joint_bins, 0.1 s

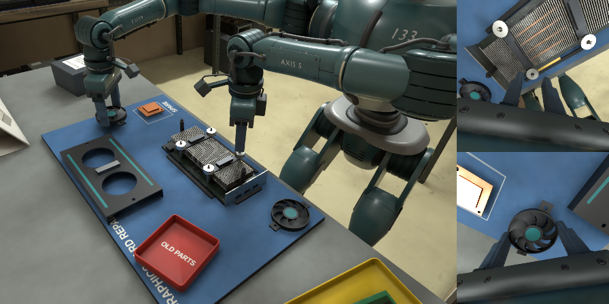R joints 94 63 -98 75 -86 86 -118, 505 -449 53, -1 1 -100, 76 65 0, 76. L joints 104 -4 -99 86 105 -81 -142, 378 -109 95, -1 0 -100, -77 -64 0, 31. Torso joints 299. Base. Camera 833 283 544, -57 -53 -63, -71 70 5

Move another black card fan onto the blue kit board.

128 128 128 128 128 128 128 153 128 128 128 127 128 128 128 73 128 128 128 128
